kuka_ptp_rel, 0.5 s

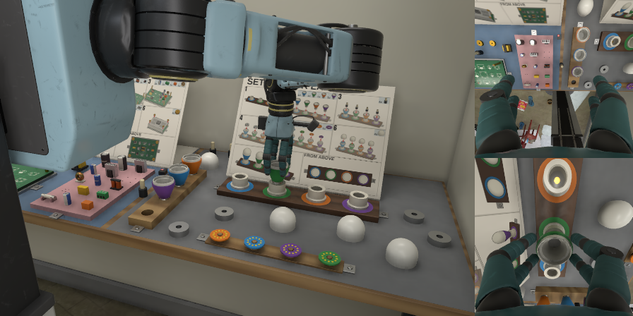R joints 78 51 -94 87 -97 77 35, 513 -272 90, 0 0 -100, -100 -5 0, 49, tips 19 -33 131, 19 32 130, -19 33 131, -19 -32 131. L joints 103 33 -85 102 -77 100 -20, 437 91 324, 0 0 -100, 0 -100 0, 112, tips 19 66 131, 19 -66 131, -19 -66 131, -19 66 131. Torso joints 741. Base. Camera -360 -466 469, 88 30 -38, 33 -94 1

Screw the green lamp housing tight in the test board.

R: PTP_REL {A1 1.95, A2 0.01, A3 -2.53, A4 0.04, A5 1.26, A6 -0.96, A7 -54.62}
R: GRIP(49.4)
L: PTP_REL {A1 0.08, A2 -0.03, A3 0.05, A4 -0.07, A5 0.08, A6 0.09, A7 -0.01}
SET_torso({t1 -0.8})
